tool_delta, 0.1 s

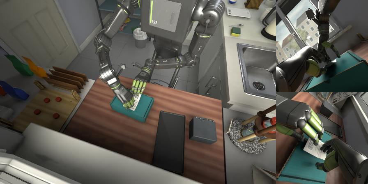R -78 677 388, -10 99 6, 82 12 -56, 47, tips 15 16 124, 21 78 125, 4 78 125, -13 78 122, -27 81 109. L -26 656 434, -30 61 -73, 24 79 56, 21, tips 15 -29 124, 21 -65 126, 4 -64 125, -13 -65 122, -28 -67 109. Base. Camera 770, -1 83 55, 100 1 0

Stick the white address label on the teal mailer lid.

R501499507502501500506t500500500i500507500m499504501r500500500l500500500 L500505491500500500499t500500500i500500500m500500500r500500500l500500500 B500500500
